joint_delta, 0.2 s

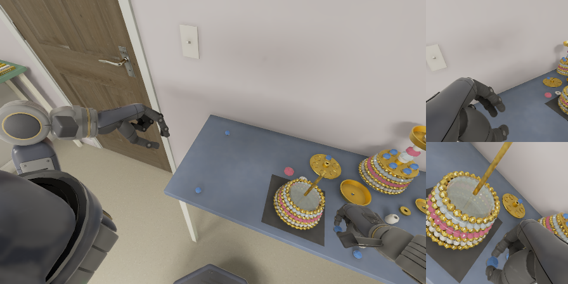R joints 82 85 -122 126 31 -42 60, 382 -250 63, 0 0 -100, 98 18 0, 6, tips 15 32 124, 16 60 125, 6 45 63, -10 42 56, -22 42 51. L joints 88 37 -34 127 92 -100 9, 342 262 282, 17 -54 -82, -94 17 -30, 19, tips 15 -30 124, 24 -64 125, 6 -64 125, -10 -40 66, -21 -40 59. Torso joints 592. Base. Camera 104 28 629, 60 23 -76, 36 -93 0

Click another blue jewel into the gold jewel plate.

R463515528477543497497494t502516495i502484494m500500500r500501499l500500500 L499500499499499500500501i500500500r500500500l499500499 B500500500
